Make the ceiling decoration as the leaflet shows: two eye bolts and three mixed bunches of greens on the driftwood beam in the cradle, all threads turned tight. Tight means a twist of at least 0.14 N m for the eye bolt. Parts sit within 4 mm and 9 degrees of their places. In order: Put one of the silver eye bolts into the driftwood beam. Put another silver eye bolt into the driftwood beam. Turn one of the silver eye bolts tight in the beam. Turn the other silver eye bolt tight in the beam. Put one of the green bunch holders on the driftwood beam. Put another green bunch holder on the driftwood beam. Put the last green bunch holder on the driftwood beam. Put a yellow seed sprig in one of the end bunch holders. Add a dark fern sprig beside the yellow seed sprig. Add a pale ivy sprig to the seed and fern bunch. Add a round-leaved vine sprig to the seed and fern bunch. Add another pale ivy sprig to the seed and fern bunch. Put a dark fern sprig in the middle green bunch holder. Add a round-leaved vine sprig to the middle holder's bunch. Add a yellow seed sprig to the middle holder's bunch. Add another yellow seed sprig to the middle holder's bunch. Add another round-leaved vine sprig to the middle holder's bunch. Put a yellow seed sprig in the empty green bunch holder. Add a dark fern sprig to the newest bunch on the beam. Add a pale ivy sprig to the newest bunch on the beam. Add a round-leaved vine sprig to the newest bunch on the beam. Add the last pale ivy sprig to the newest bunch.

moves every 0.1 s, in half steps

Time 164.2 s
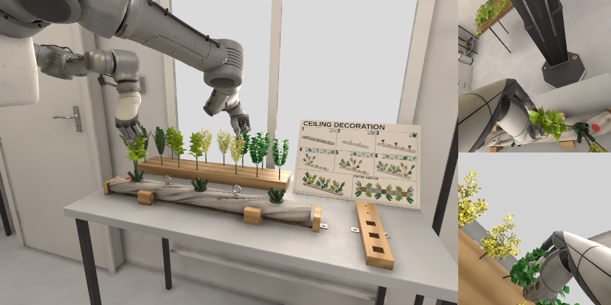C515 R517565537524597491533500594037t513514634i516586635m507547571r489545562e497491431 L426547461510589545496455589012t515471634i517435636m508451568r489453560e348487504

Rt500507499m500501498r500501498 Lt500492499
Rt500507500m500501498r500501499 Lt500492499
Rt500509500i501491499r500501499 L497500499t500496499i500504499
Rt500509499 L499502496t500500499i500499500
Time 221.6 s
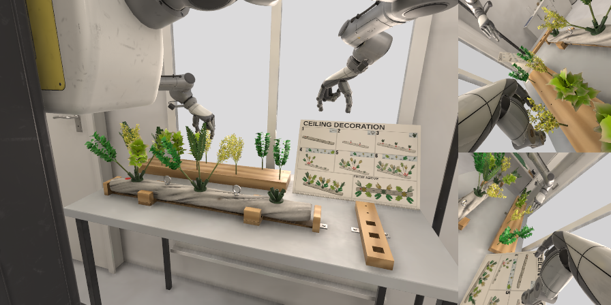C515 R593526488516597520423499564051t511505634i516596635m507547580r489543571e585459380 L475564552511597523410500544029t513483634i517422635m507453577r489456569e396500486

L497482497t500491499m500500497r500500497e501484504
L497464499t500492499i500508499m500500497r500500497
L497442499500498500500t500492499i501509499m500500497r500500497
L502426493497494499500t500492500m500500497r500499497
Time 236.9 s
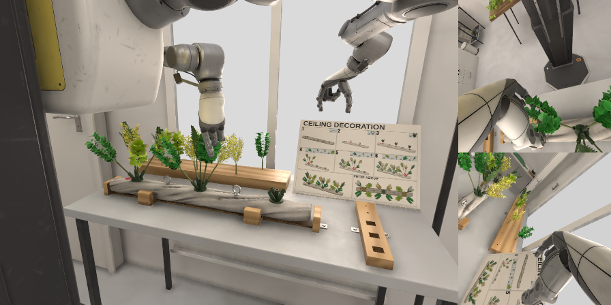C515 R593526488516597520423499564051t511505634i516596635m507547580r489543571e585459381 L488546437505588547491453588036t513485634i518415636m507451568r489453560e418479487

L493516509t496493499i500507499
L493518511500500500500t497493499
L491520512t497492499
L491520510t497492499
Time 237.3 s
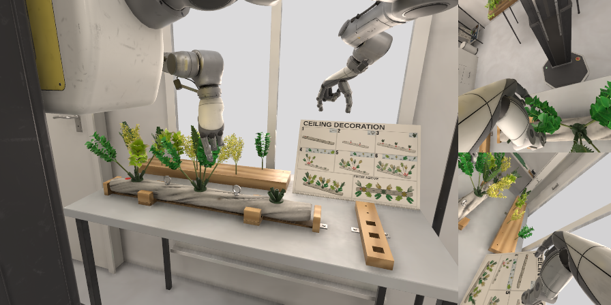C515 R593526488516597521423499564051t511505634i516596635m507547580r489543571e585459381 L487550440505588547491453588036t513486634i517416635m507451568r489453560e416481488

L491518510t497492499
L494512506t497492499
Lt497492499
Lt497492499
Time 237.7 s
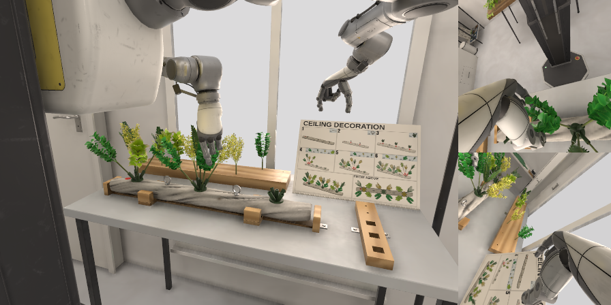C515 R593526488516597521423499564051t511505634i516596635m507547580r489543571e585459381 L487553441505588547491453588036t513485634i517415635m507451568r489453560e414482488

Lt497492499
Lt497494500i500506500
L497500499t499498500i500502500
L497502497t500501500i500499500
L499504496
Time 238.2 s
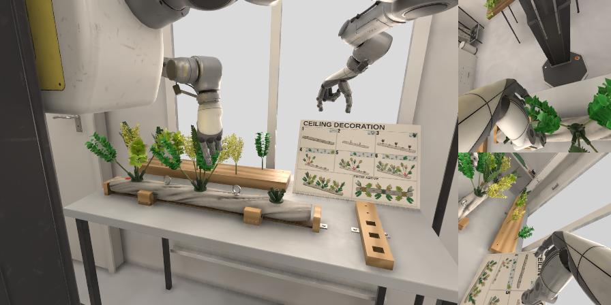C515 R593526488516597520423499564051t511505634i516596635m507547580r489543571e585459381 L487553441505588547491453588037t513486634i517414635m507451568r489453560e414483488

L500504494t500501500i500499500
L501502491t500501500i500499500
L501502491t499503500i500497500
L501504491t499507500i500493500m500501503r500501503
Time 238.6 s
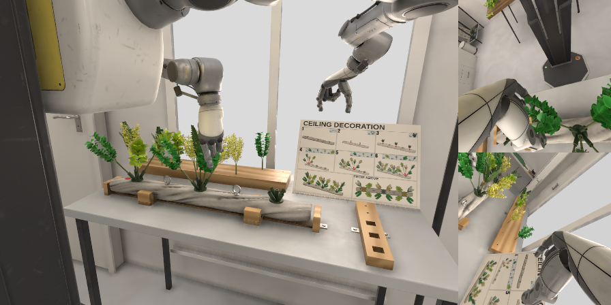C515 R593526488516597520423499564051t511505634i516596635m507547580r489543571e585459381 L487554440505588547491453588040t512488634i517413635m507451568r489453560e415483487

L500504489t499509500i500491500m500501507r500501505
L500492487t499506500m500502508r500501506
L503478484t500502500m500501508r500501506
L511456477499498498500m500500505r500501505
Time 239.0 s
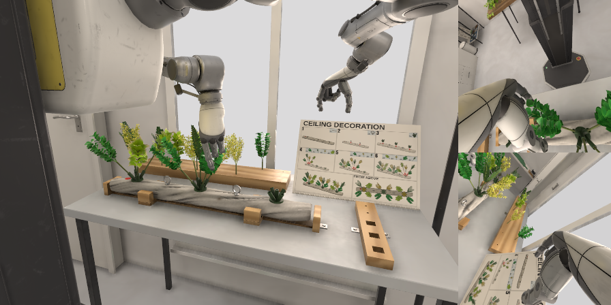C515 R593526488516597520423499564051t511505634i516596635m507547580r489543571e585459381 L488553437505588547491453588051t511496634i517404635m507454576r489455567e417483486

L520438467499494498500t500499500m500499503r500502504
L534422471501484496500i499500500m500499502
L544416480499474492500m500500501
L556416497498468488500r500500501
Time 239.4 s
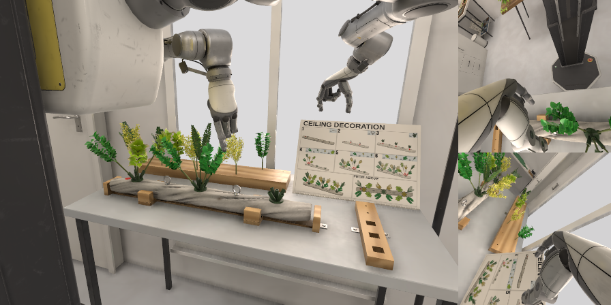C515 R593526488516597521423499564051t511505634i516596635m507547580r489543571e585459381 L497536432503588547477455586050t511495634i516404635m507453580r489456571e425476485

L563420516498464488500
L569424533500462487500
L570428541500460487500
L567434551499460485500
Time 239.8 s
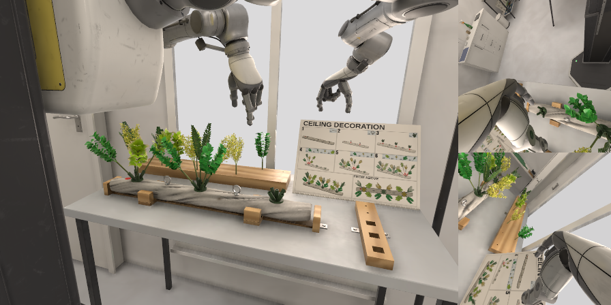C515 R593526488516597520423499564051t511505634i516596635m507547580r489543571e585459381 L512520439497589546450458576050t511495634i516404635m507453580r489456571e430468484

L564440560501462485500
L557446571502464487500
L551452580500464487500
L542460589499462485500
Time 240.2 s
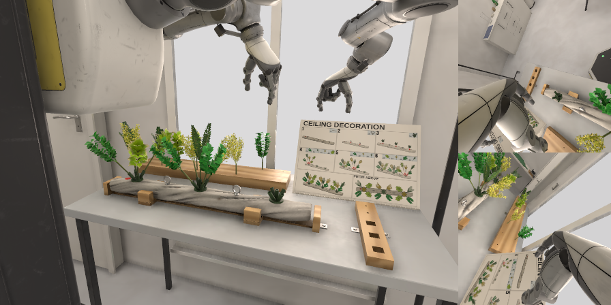C515 R593526488516597521423499564051t511505634i516596635m507547580r489543571e585459381 L524510455492589544428464559050t511495634i516404635m507453580r489456571e432463483

L531468595501462485500
L519478602502462487500
L507488604502462487500
L494498604502462487500
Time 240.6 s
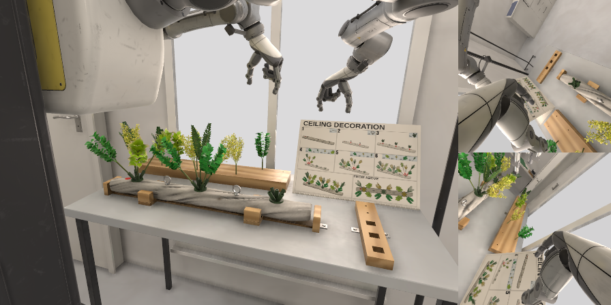C515 R593526488516597521423499564051t511505634i516596635m507547580r489543571e585459381 L528506473488590541413471539050t511495634i516404635m507453580r489456571e428462485

L481506604502464487500
L469516600502464487500
L458522597502462487500
L451528591500462487500
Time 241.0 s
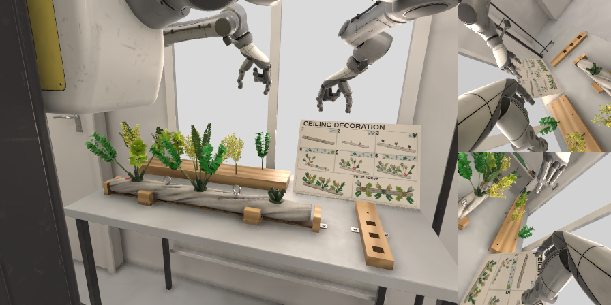C515 R593526488516597521423499564051t511505634i516596635m507547580r489543571e585459381 L522510497485592537402480510050t511495634i516404635m507453580r489456571e419467489

L446532587500464487500
L439538581502464487500
L435540576502462487500
L433540568500464489500e445536507
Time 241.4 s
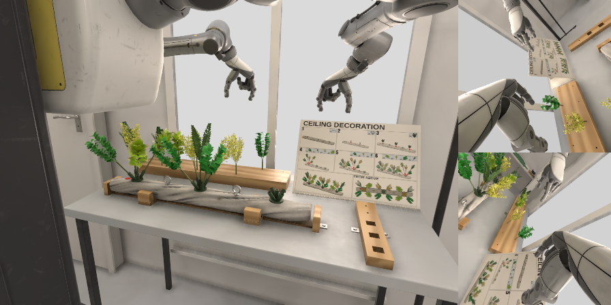C515 R593526488516597521423499564051t511505634i516596635m507547580r489543571e585459380 L511517512485593533402489487050t511495634i516404635m507453580r489456571e406476492

L434538561500466489500
L449530543501474491500
L467518526501484496500
L484508510
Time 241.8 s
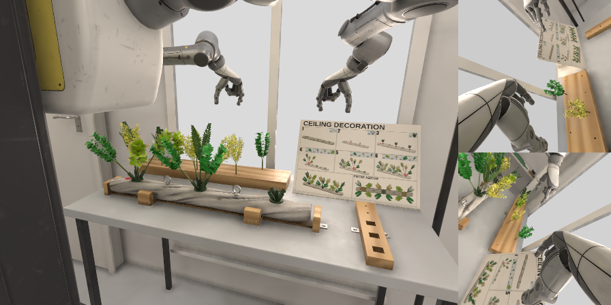C515 R593526488516597520423499564051t511505634i516596635m507547580r489543571e585459380 L500524522484594530406494467050t511495634i516404635m507453580r489456571e397482492

L494502500500498500500
hold
hold
L496498499
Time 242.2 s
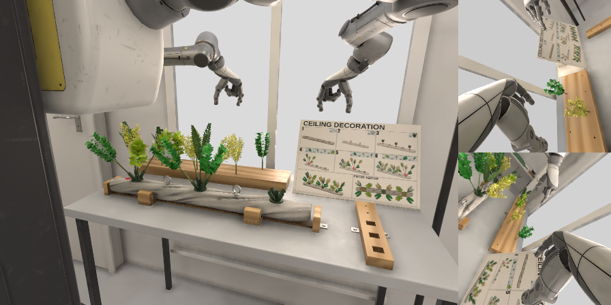C515 R593526488516597520423499564051t511505634i516596635m507547580r489543571e585459380 L500524522484594530406494467050t511495634i516404635m507453580r489456571e396482492

Re498524507 Le504500499
Re498546501
Re497560503
Re494564508
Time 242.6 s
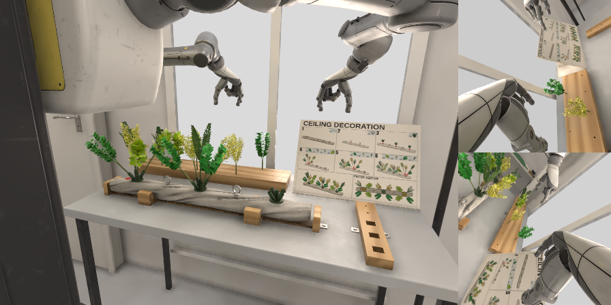C515 R593526488516597520423499564051t511505634i516596635m507547580r489543571e585466379 L500524522484594530406494467050t511495634i516404635m507453580r489456571e396482492

R496498499e491566510
Re488568513
Re484568514
Re481566517
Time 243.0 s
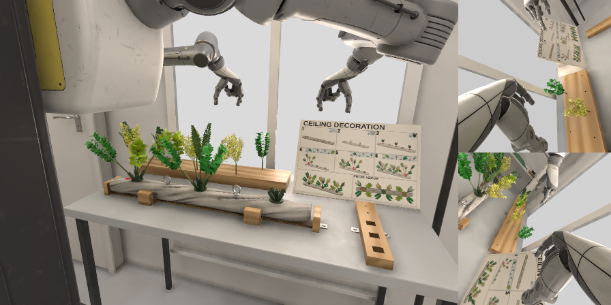C515 R593526488516597521423499564051t511505634i516596635m507547580r489543571e583479379 L500524522484594530406494467050t511495634i516404635m507453580r489456571e396482492

Re476564523
Re479550524
hold
R497496499
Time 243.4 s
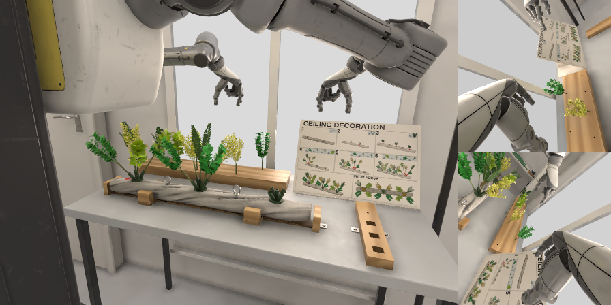C515 R593526488516597520423499564051t511505634i516596635m507547580r489543571e580489381 L500524522484594530406494467050t511495634i516404635m507453580r489456571e396482492

hold
hold
hold
B499501508
B497502523
